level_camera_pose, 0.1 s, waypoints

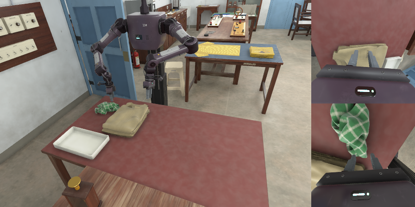R -440 831 1383, -1 100 0, -1 0 100, 44. L -102 719 1188, -12 95 -29, -36 -31 -88, 30. Base. Camera 932, -4 55 83, 100 7 0
R390708596499600500499500600044 L475680547488595471464469412030 B500500500

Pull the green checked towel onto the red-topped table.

R394708595500600500511500599044 L474680547
